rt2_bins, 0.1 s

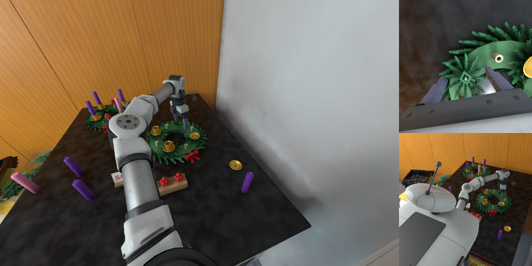R 893 -128 42, 1 -1 -100, -95 -32 -1, 90. Base. Head -18 38. Camera 252 -27 472, 75 -25 -62, -31 -95 0

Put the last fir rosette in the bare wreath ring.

0 128 128 128 128 130 128 0 128 128 128 128 128
